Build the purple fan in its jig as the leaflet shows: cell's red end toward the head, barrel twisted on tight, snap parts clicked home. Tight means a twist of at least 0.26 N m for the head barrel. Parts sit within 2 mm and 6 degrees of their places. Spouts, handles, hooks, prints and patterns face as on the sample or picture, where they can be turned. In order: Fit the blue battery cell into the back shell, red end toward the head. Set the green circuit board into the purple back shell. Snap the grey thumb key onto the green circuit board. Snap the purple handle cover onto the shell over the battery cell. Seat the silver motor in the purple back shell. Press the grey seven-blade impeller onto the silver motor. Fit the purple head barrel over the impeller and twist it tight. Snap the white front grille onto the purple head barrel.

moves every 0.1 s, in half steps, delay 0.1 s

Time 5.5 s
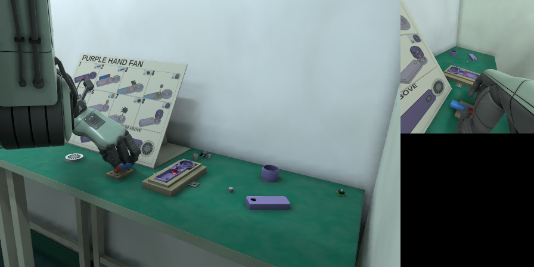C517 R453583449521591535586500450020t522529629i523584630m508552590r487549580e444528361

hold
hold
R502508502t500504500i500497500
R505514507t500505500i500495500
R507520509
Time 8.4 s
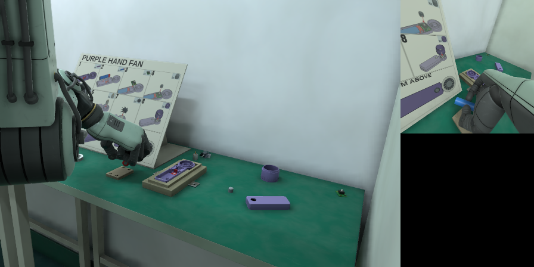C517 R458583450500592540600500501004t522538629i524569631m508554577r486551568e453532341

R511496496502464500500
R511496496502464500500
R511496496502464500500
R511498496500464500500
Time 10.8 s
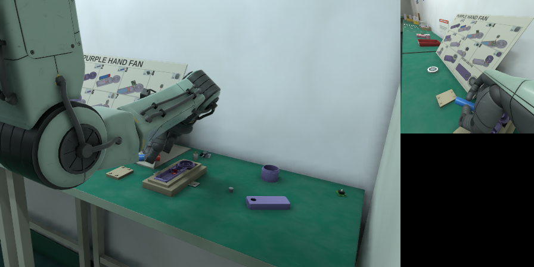C517 R471578444460591494485500599004t523538629i524569631m508554576r486551567e459532344

R517498495498462500500
R517498495500464502500
R517496493500464500500
R520496491500462500500
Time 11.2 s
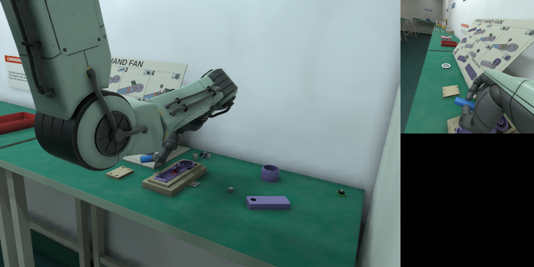C517 R475578442463591482455499589004t523538629i525568631m508554576r486551567e468529356

R522498489498464500500
R524498488498464500500
R524500488500462500500t500506497i501493496
R524500490500464500500t500505498i501494497
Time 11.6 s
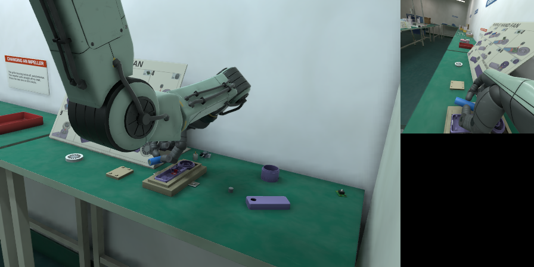C517 R480577439469591473434500575004t523538629i525568631m508554576r486551567e473527363

R522504491498464500500t500506497i501493496
R515508492498466500500t500507497
R507510495500476500500i501492496
R502510498500486498500
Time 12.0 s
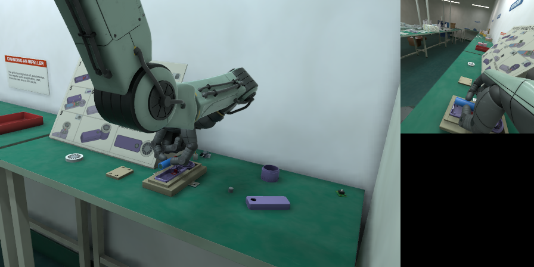C517 R485579437477591466416499555004t522538629i525568631m508554576r486551567e479522372

R500506500500492498500t500506497i501493496
Rt500504498i500495497
Rt500503499i500496498m500500501r500500501
hold
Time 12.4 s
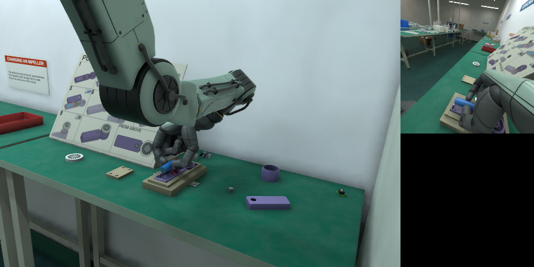C517 R485580437480592465412500548004t522538629i524568631m508554576r486551567e479521374

Rm500499502r500499502
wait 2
R500506500500502500500
R498512500500504500500
R498516498
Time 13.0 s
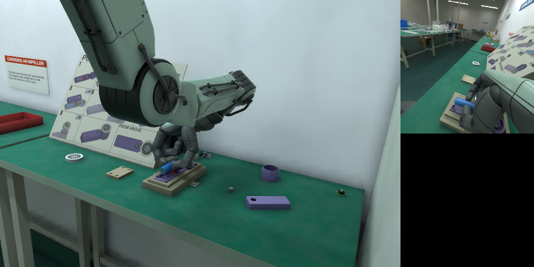C517 R485581437480591465413500549004t522538629i524568631m508553578r487550569e479521374

R498516498
R500512500
R500510502
hold
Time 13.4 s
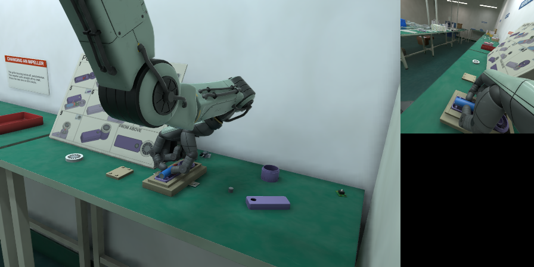C517 R485584436480591465413500550004t522538629i524568631m508553578r487550569e479522374

hold
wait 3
R500500500500502500500t500502500i500498499
Rt501500500i500499500
R500500500500502500500t500499500i500501500
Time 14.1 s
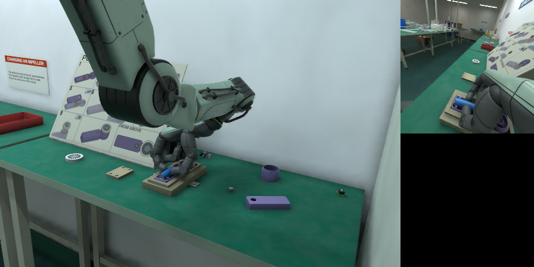C517 R485585436480592465414500551004t522538629i524568631m508553578r487550569e479522374

hold
Rt500498500i500502500
R500498500i500502500
R502492500t500497500i500503500
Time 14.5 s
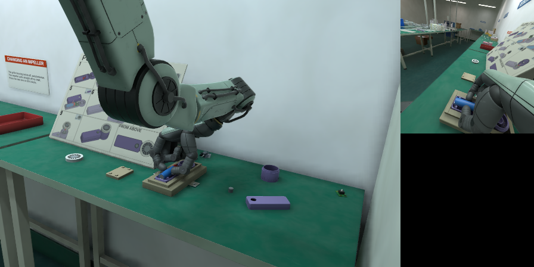C517 R485584436479592465414500551007t522536629i524570631m508553578r487550569e479522373

R502486500t500499500i499504500m500499504r500499504
R502482498500498500500t500502500m500500507r500499506
R504482499t500504500m500500507r500499507
Rm500500506r500499506
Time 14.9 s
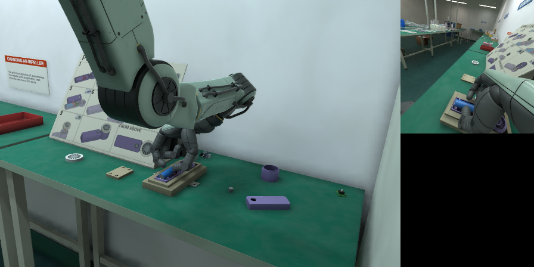C517 R485581436480592465414500551009t522536629i524574631m508552583r487549574e479522373

R500496500i500500499m500500503
Rm500500503
Rr500500501
Rt500501500i500498500m500500502
R500502500t500504499i501495500
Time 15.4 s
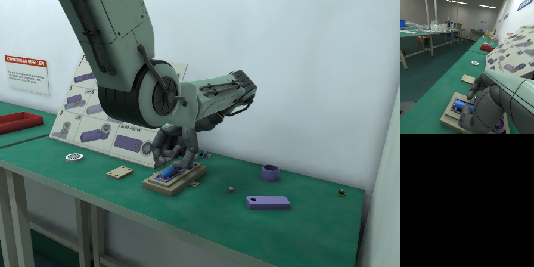C517 R485580436480592465414500551006t523538629i524574630m508552589r487548579e479522373

hold
R500502500t500504500i501495500
R500502500
R500502500t500503500
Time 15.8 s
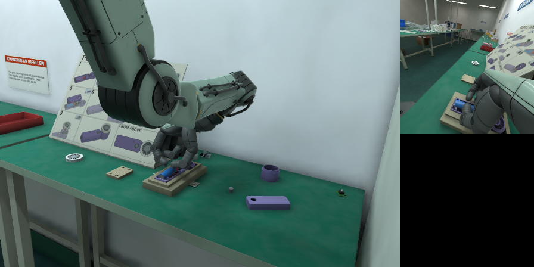C517 R485581436480592465414500551000t523542628i525569631m508552590r487548580e479522373

Rt500500499i500498499
Rt500504497i500495497m500500497r500500498
Rt500501500i500501500m500501500r500500501
R500504500t500502500i500499500m499500500r500500499
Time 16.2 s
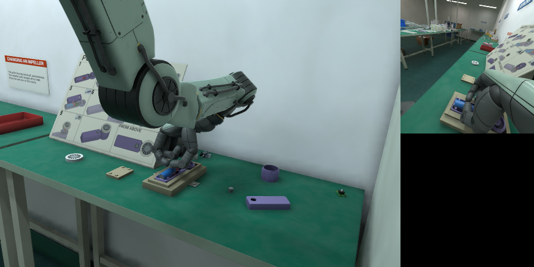C517 R485581436480592465414500551000t523545627i525565629m508552588r487549579e479522373

R500512500t499500502i499503502m500500502r500500501
R500516500m500500501
R500518500t500499501
R500520500
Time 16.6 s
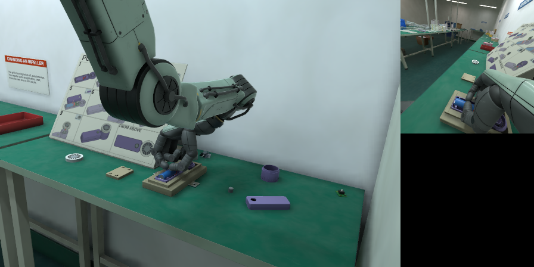C517 R485583436480591465414500551000t522546628i525568631m508552590r487548580e479521374

R500524500t499498502
R500528500t499497502
R500532500t499501501i501497500m500500498r500500499
Rt499505499i501493498m500499496r500500496
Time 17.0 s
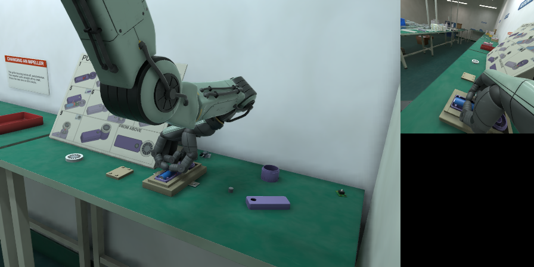C517 R486584437480592466414500550000t525546625i525568629m508553590r487548580e480521375

Rt499511497i502488496
Rt500517493i503483492m500500496r500500496
Rt500518493i503482492m500500496r500500497
Rt500513496i502487495m500500496r500500497
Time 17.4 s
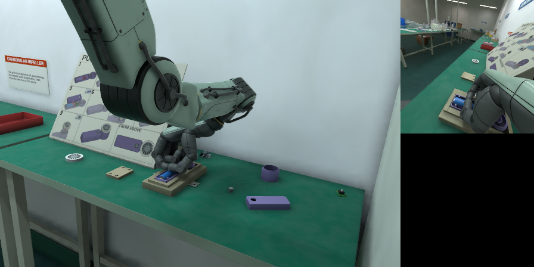C517 R486585437480592466414500550000t525550623i526564626m508552585r487549575e480521375

Rt499511497i502488496m500500496r500501497
Rt499510497i502489496m500500496r500501497
Rt499508498i502491497m500500496r500501497
Rt499507499i501491498
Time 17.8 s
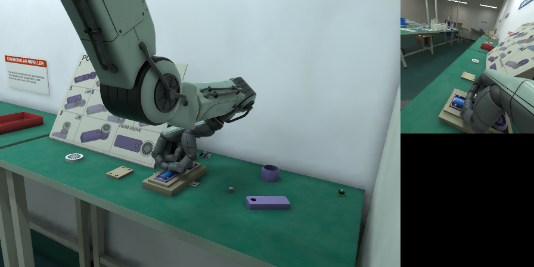C517 R486585437480592466414500550000t525550623i526564626m508552579r487550571e480521375

R500516498t498502501i500497500m500500501r500500501
R498504498t496492505i497507503m500500507r500499506
R500496498t497485505i498514504m500500511r500500508
R504486499498502502500t497483506i497514503m500500508r500499507
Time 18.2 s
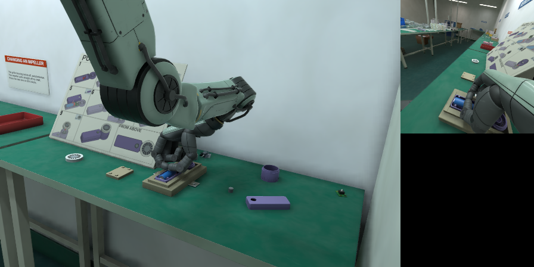C517 R485584437480592466414500551000t525548625i525568628m508552583r487549574e480521374

R519480497500512500500t497483505m500501505r500499504
R535480496504524499500t499494500
R546486493507532497500t500500499r500500501
R552492494507536495500
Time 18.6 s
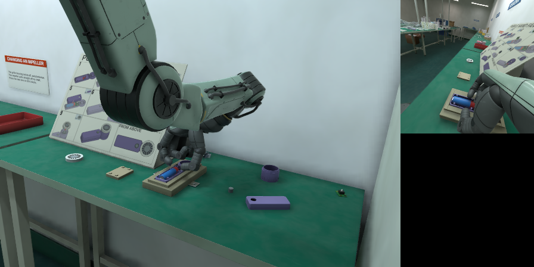C517 R491580437477592470421500561016t522531629i523579630m508553589r487548579e480522372

R554498495505536495500
R553498497505536495500
R552496494503536492500
R552496494503536492500
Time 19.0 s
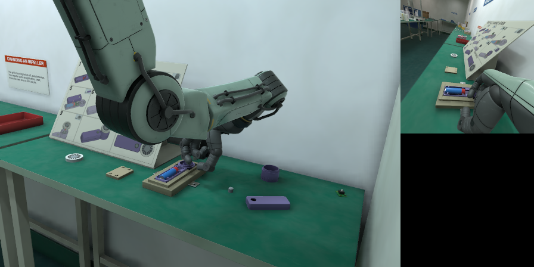C517 R502580436473594481441500581014t522533629i523579630m508553590r487548580e481525364

R552496494503536492500
R552498494503536492500
R551498496503536492500
R549498496503536492500
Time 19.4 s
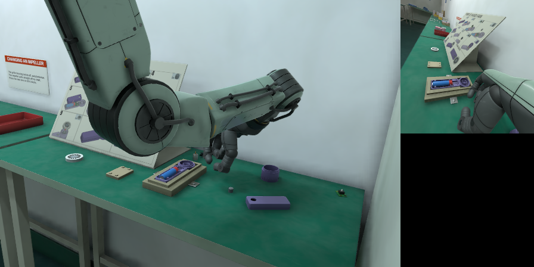C517 R516579435474596492469500595014t522533629i523579630m508553590r487548580e479527357

R551496496502536490500
R551498496502536490500
R552500494501536492500
R549498496499536492500
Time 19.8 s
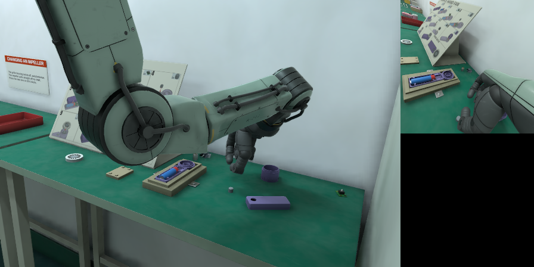C517 R526578435478598499493500600014t522533629i523579630m508553590r487548580e478528354

R551498496500536490500
R551500496500536490500
R551502496497538491500
R551502498497536491500
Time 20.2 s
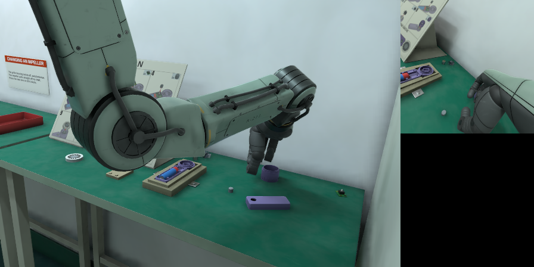C517 R538578434484599503521500598014t522533629i523579630m508553590r487548580e476529351

R551502498497536491500
R551502498497536491500
R551502498497536491500
R551502498495536491500
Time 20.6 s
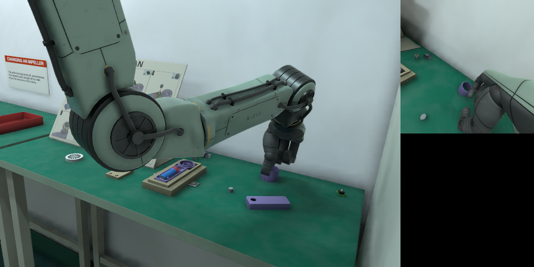C517 R549578434491599505547500588014t522533629i523579630m508553590r487548580e476529351

R553504499495538493500
R553506499495538493500
R553506499493536493500
R553506501493536493500
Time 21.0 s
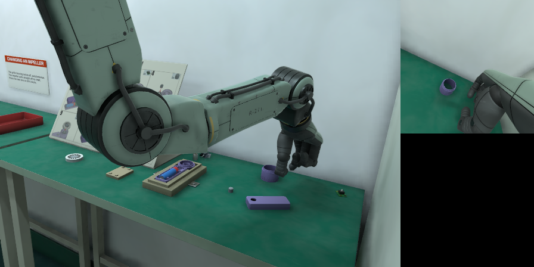C517 R561579433496600503570500571014t522533629i523579630m508553590r487548580e478528353

R555504501493536493500
R555506499493536495500
R555506499493536495500
R555506501491538494500
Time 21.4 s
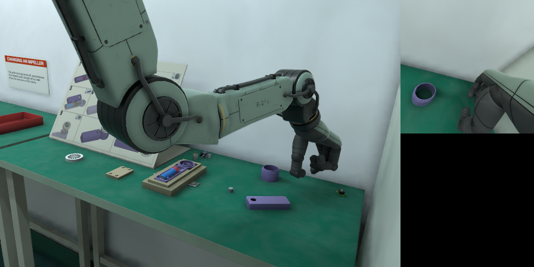C517 R574580433500600499587500549014t522533629i523579630m508553590r487548580e483526359

R555506501490538496500
R555506501492536497500
R553508501492536497500
R551508500490536498500
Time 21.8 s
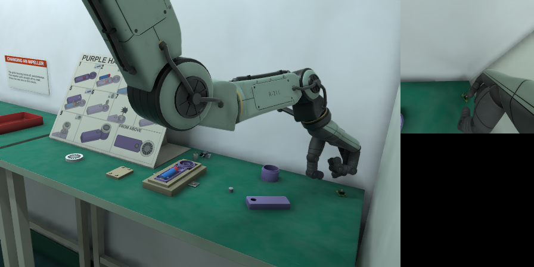C517 R588582433501600492598500519014t522533629i523579630m508553590r487548580e494518370

R547510500490534498500
R538514500492532499500
R520514501494524499500
R506512501496514499500
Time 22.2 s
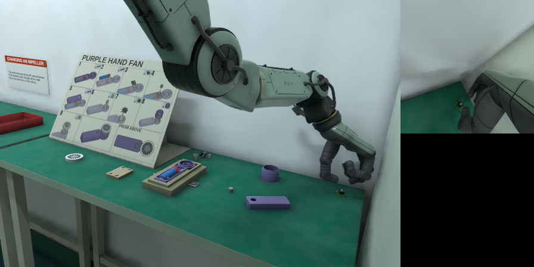C517 R596585432499599487600501498014t522533629i523579630m508553590r487548580e502510378

R500508500
hold
hold
hold
hold
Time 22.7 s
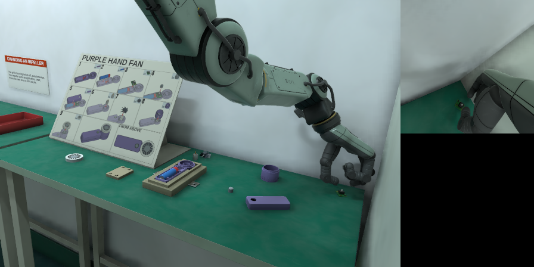C517 R596586432499599486600500494014t522533629i523579630m508553590r487548580e505506382

R500506500
R500512500
R502518500
R502522500
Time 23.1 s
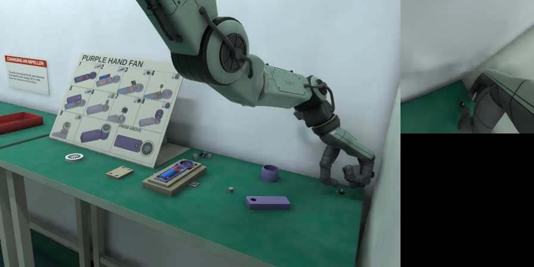C517 R596589432499599486600500494014t522533629i523579630m508553590r487548580e506505383

R502520500
R500516500
hold
R500502500
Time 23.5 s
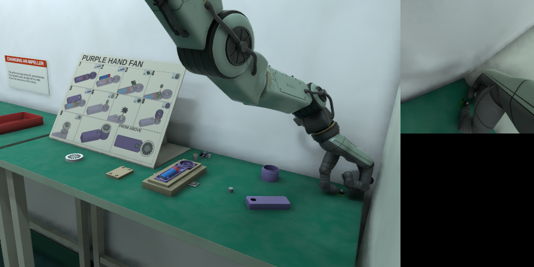C517 R596592432499599486600500494014t522533629i523579630m508553590r487548580e507503384

hold
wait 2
R500502500t500504500i500497500
R500504500t500505500i501495500
hold
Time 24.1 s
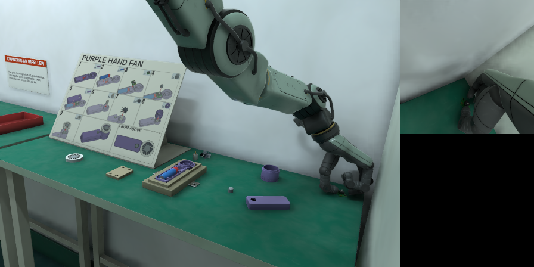C517 R596592433499599486600500494011t522535629i523578630m508553590r487548580e507503384

R498502500i500495500
Rt500501500i500495501
Rt500502500
Ri501495500
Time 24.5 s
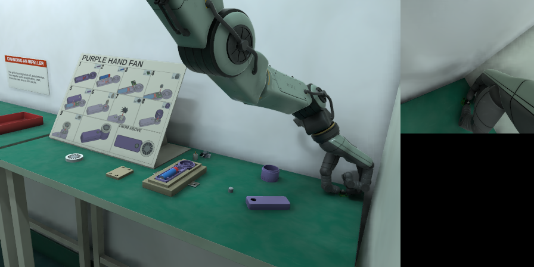C517 R596592433499599486600500494005t522538629i524572631m508553590r487548580e507503384

Rt500499499i500499499
Rt500501498i500497498m500500498r500500498
Rt500502498i500497498m500499496r500500496
Rt501504499i501496499
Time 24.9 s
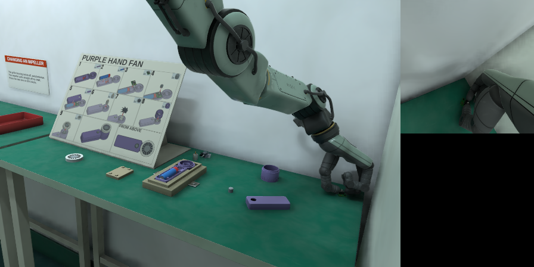C517 R596592433499599486600500494004t522539628i524570630m508553588r487548579e507503384

Rm500500496r500500496
R500500500m500500496r500500497
R500494500i500496498m500500496r500500497
R498486500500502500500i500495498m500500496r500501497
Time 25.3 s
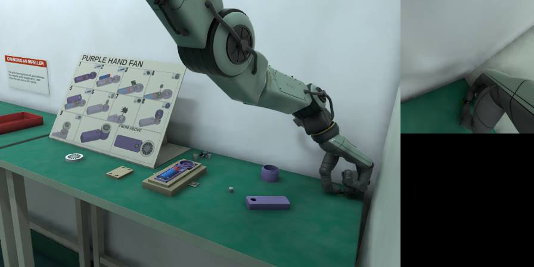C517 R596592432499599486600500494001t523540628i525568630m508552582r487548573e507503384

R488476498500506500500t500503500
R476468496500512500500t500504499i501496499m500501497r500501498
R457476491500520500500t500505498i501496498r500501498
R443488489500526500500t500506498i501495498m500501498r500501498
